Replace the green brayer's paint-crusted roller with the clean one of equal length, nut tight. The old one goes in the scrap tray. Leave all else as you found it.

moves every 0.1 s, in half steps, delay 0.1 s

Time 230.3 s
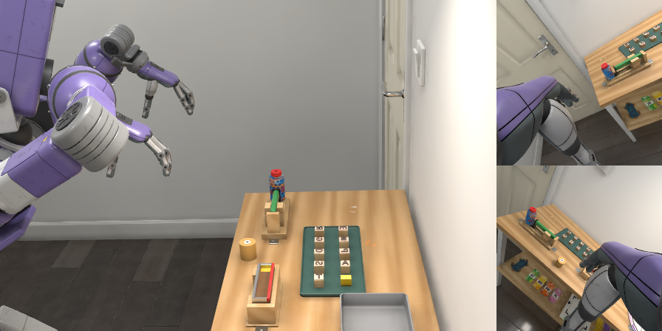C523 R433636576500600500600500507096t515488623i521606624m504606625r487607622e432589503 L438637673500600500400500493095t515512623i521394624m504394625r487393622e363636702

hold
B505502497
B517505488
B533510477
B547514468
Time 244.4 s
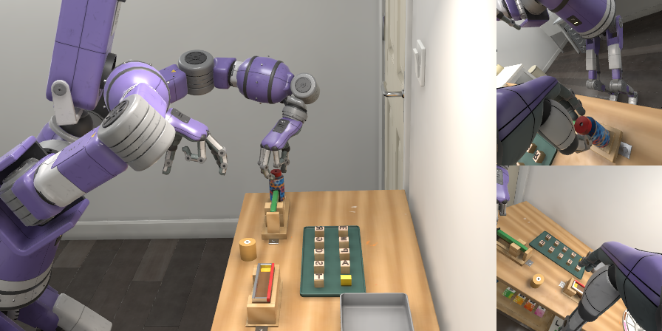C523 R463636573500600500600500492096t515488623i524605624m506606625r490540566e451589500 L507673645500600499580501561033t515477624i523429625m506429626r490460566e461614678

L499500502503604499500
L500500500504586499500
L501500503503558499500
L501500503503530499500
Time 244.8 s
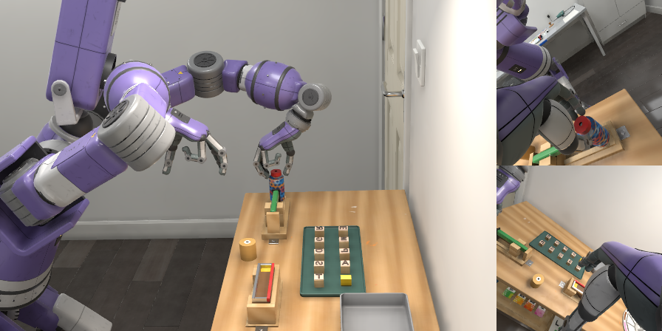C523 R463636573500600500600500492096t515488623i524605624m506606625r490540566e451589500 L506673645500600499600500494033t515477624i523429625m506429626r490460566e467613668

hold
hold
L500500500
Lt500497500i500504500m500505499
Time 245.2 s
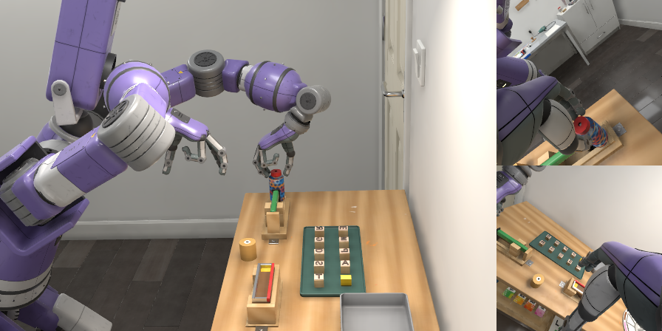C523 R463636573500600500600500492096t515488623i524605624m506606625r490540566e451589500 L507673646500600500598500481033t515477624i523429625m506429626r490460566e467612667

Lt500496500m500505499
Li500504500m500505500
Lt500497500i500504500m500504500
Lt499497500i500504500m500504500
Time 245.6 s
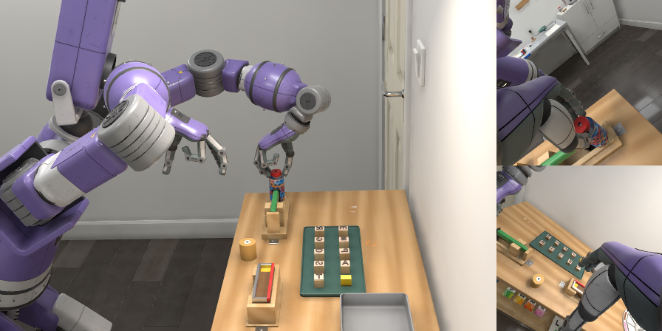C523 R463636573500600500600500492096t515488623i524605624m506606625r490540566e451589500 L507673646500600500598500481025t516474624i523433625m506433625r490460566e467612667

Lt499497500i500504500m500505500
Lt500501500i500504500m500499500
Lt500496499i500501499m500502499
Lt501489497i500503499m500504498r500500498
Lt501486497i499504499m500506498r500500497
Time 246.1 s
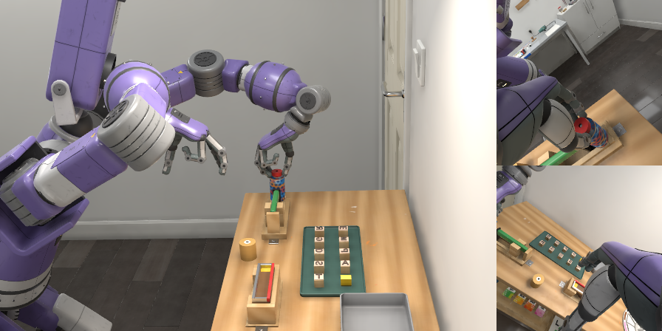C523 R463636573500600500600500492096t515488623i524605624m506606625r490540566e451589500 L507673646500600500598500481023t515474624i524436625m506435625r490460566e467612667

L500500500500494500500t501489497
L500500500500476500500t501489498i499506499m500507498r500500497
L500500500498448499500i499506498r500500497
L500500500498418499500t501489497
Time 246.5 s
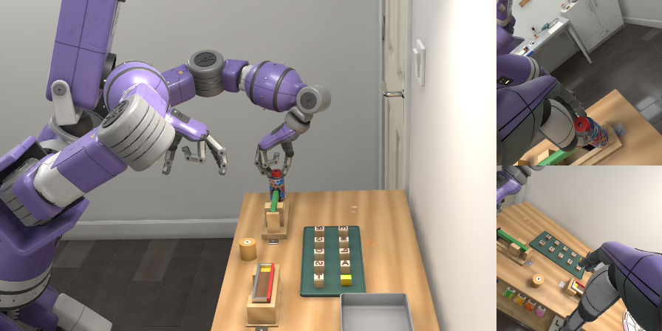C523 R463636573500600500600500492096t515488623i524605624m506606625r490540566e451589500 L506673646500600501599500488020t515471624i524436625m507436625r490460563e467612668

L500500500500396500500t501488497i499506498r500500497
L500500500500384500500
L500500500500382500500t502486496m499507497r500499497
L500500500498382499500t502485496i499507498m499508497
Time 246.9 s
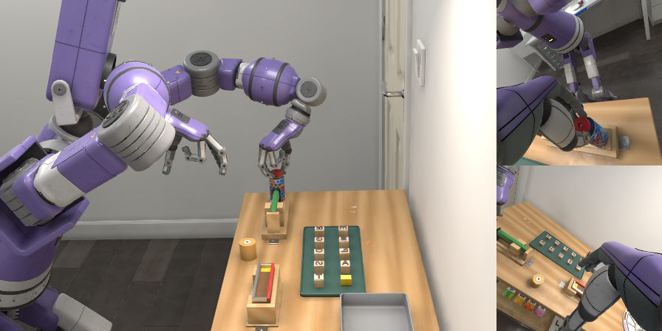C523 R463636573500600500600500492096t515488623i524605624m506606625r490540566e451589500 L507673646500600501585499552020t515471624i524437625m507436625r490460559e462614676

L500500500498382499500t502484495r500499498
L500500500498386499500r500499498
L499500502500382500500
L498500499500382500500
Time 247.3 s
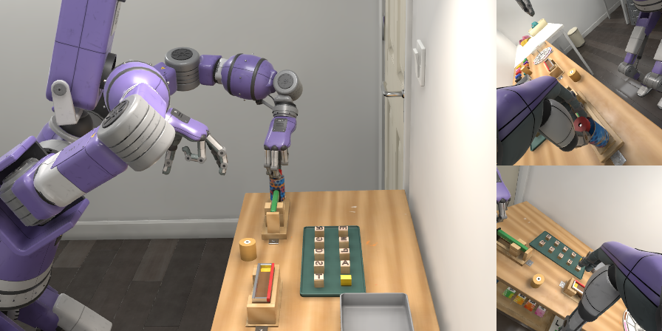C523 R463636573500600500600500492096t515488623i524605624m506606625r490540566e451589500 L507673646500600501520499598019t515471624i524437625m506436625r490458557e447614691

L500500500500388500500e422494544
L500500500498400499500
L500500500498410499500
L500500500498416499500
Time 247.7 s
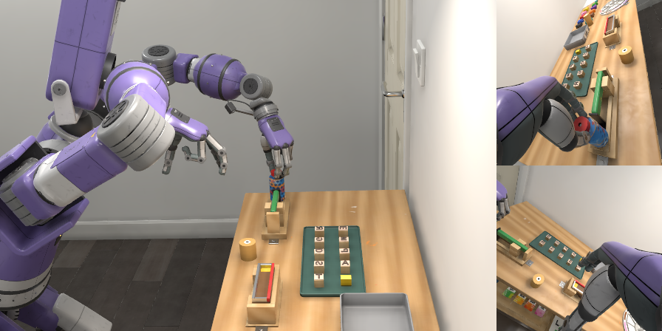C523 R463636573500600500600500492096t515488623i524605624m506606625r490540566e451589500 L506673646500600501445499584019t515471624i524436625m506436625r490458556e431613700

L501500498500416500500
L501500498500418500500
L501500498500414500500e514494492
L502500501500408500500e528502489
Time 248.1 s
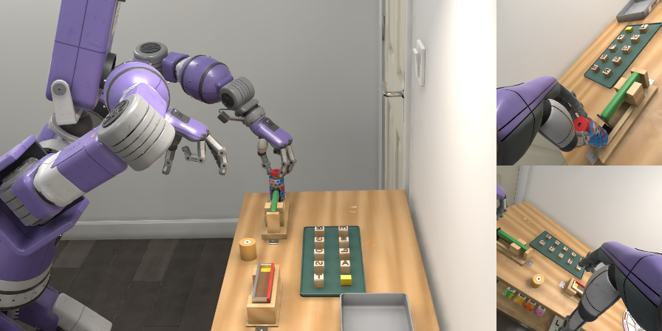C523 R463636573500600500600500492096t515488623i524605624m506606625r490540566e451589500 L506673646500600500408499540019t514471624i524437625m506436625r490458556e427610702

L502500501500400500500
L502500501500392500500e568462454
L503500499502384501500
L502500501502380501500
